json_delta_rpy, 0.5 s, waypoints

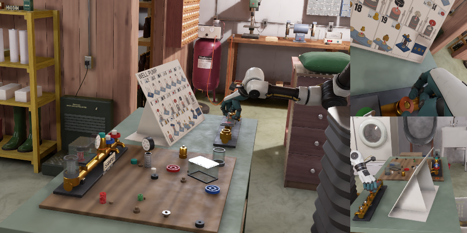R 438 -540 941, -1 0 -100, 69 -73 0, 12, tips 17 28 107, 17 65 108, 6 45 64, -10 43 56, -22 41 52. Base. Camera 496 1333 1482, 9 -96 -28, -99 -11 4

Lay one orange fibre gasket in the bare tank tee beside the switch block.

{"arm": {"position": {"x": -0.2, "y": -0.4, "z": -11.8}, "grip": 0.00, "thumb": {"thumb_x": -0.6, "thumb_y": 2.4, "thumb_z": -1.6}, "index": {"index_x": 0.9, "index_y": -5.6, "index_z": -2.4}, "middle": {"middle_x": 0.0, "middle_y": 0.0, "middle_z": -0.1}, "ring": {"ring_x": -0.2, "ring_y": 0.3, "ring_z": -0.4}, "little": {"little_x": 0.4, "little_y": 0.0, "little_z": 0.0}}}
